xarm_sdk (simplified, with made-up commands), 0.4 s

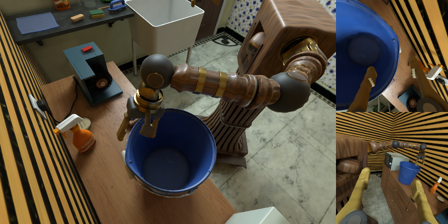R 407 -87 420, -33 94 -7, 94 32 -8, 100. L 566 574 306, 21 23 -95, 86 41 29, 80. Camera 482 793 745, 1 -58 -82, -99 -14 8
right.set_servo_cartesian([407.3, -87.3, 419.6, -131.6, -84.1, 60.7])
right.set_gripper_position(850)
left.set_servo_cartesian([566.5, 573.9, 305.7, 163.0, -6.2, 117.5])
left.set_gripper_position(681)

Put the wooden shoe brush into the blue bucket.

right.set_servo_cartesian([407.9, -87.5, 419.4, -131.9, -84.1, 60.9])
left.set_servo_cartesian([600.6, 471.6, 314.0, 165.1, -13.8, 99.1])
